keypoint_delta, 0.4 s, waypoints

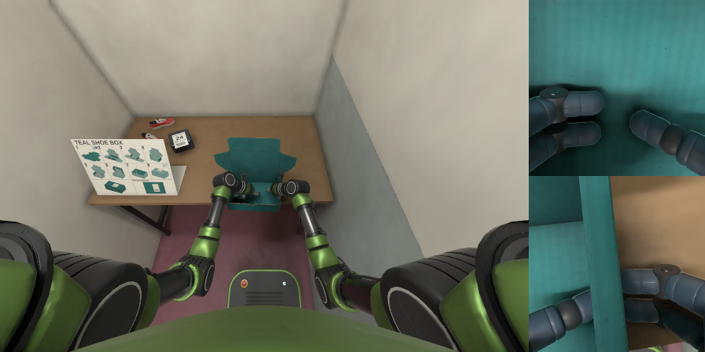R 78 843 452, 6 91 42, 100 -3 -7, 4, tips 0 -12 127, 12 9 128, -12 9 128. L -90 855 429, 1 98 21, 100 0 -5, 18, tips 0 18 127, 12 -17 130, -12 -18 128. Base. Head 0 57. Camera 858, 0 84 54, 100 0 0

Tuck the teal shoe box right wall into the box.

R500518499507500498498500499t500505498i500497500m500497499 L500504499504500500495500500t500500501i500501500m500499502 B500500500
